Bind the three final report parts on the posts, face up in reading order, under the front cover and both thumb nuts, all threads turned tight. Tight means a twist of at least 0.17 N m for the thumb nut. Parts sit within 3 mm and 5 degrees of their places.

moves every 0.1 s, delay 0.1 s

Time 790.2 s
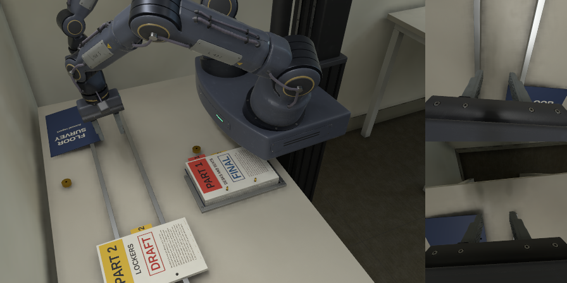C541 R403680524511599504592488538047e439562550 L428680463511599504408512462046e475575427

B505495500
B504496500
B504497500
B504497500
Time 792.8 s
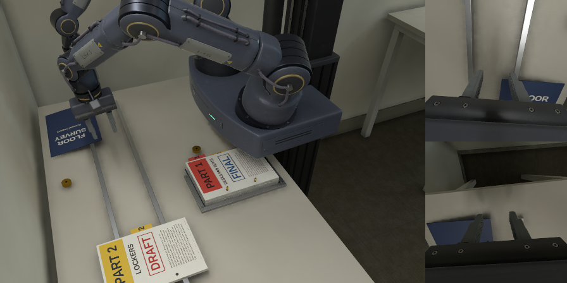C541 R399680525511599504591488538047e435562552 L424680465511599504408512462046e471575428

R474499489 L474500490
R458503483 L458504485
R451508480 L451509482
R465517486 L464518486
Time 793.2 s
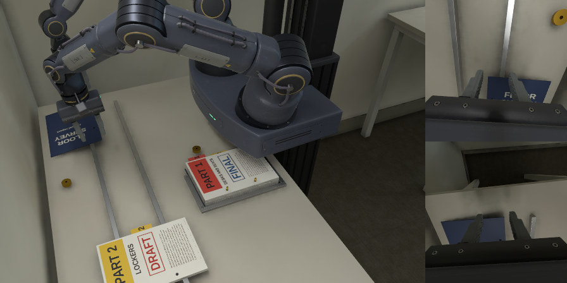C541 R388680521512599504591488538047e430568549 L413680461511599504408512462046e467582429

R484523492 L483524493
R497516498 L497517498
R500505500
L501499499
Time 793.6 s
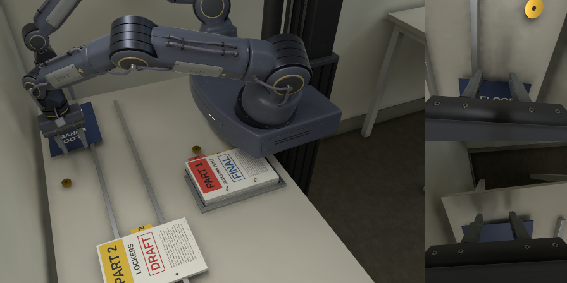C541 R378688517512599504591487539047e424579544 L403688458512599505408513462046e462594431

hold
hold
hold
R502499499
R502498498
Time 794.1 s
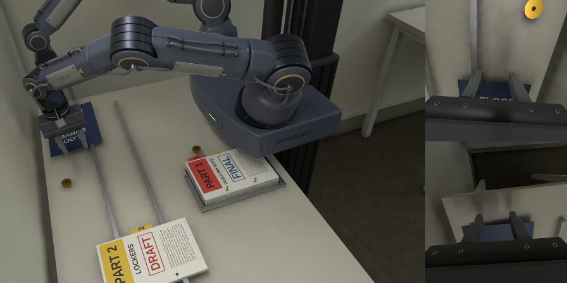C541 R378688517511599504591488538047e423579544 L403688457511599504408512462046e462594431

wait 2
R501499500
hold
R502502500 L501502500
R503508499500501500500 L502507501
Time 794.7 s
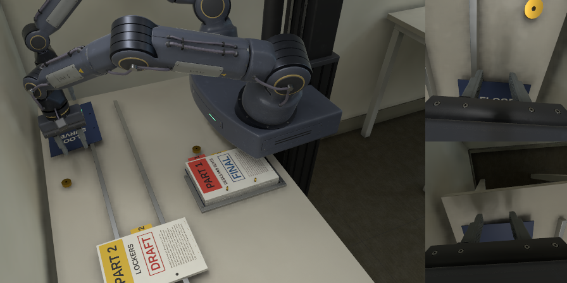C541 R378688517511599504591488538047e424579544 L403688457511599504408512462046e462594431

R504511498 L502511502
R504510497 L501510503
R504506496 L500507504
R503502495 L500503505
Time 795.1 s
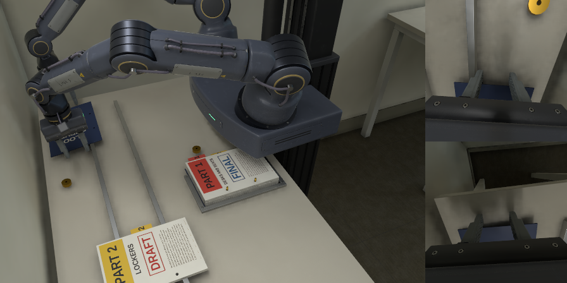C541 R379693516512599504592488538047e423581543 L403693459511599504408512462046e461596432

R503499494 L499500506
R504499493 L498499507
R504499494 L499499505
L500499505501500500500
